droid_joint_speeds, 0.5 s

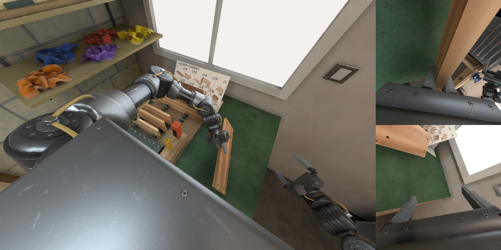R joints 19 59 -60 114 7 -12 -21, 509 -243 185, 74 57 -35, 47 -6 88, 110. L joints 71 24 -109 88 -35 16 162, 446 30 111, -25 -63 -73, 23 -77 59, 15. Torso joints 881. Base. Head 34 55. Camera 110 40 766, 47 32 -82, 56 -83 0

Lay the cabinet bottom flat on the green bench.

[0.00, 0.00, 0.00, 0.00, 0.00, 0.00, 0.00, 0.00, -0.11, -0.06, -0.02, -0.17, 0.04, 0.01, -0.10, 1.00, 0.000, 0.000, 0.000, 0.000, 0.00, 0.00]
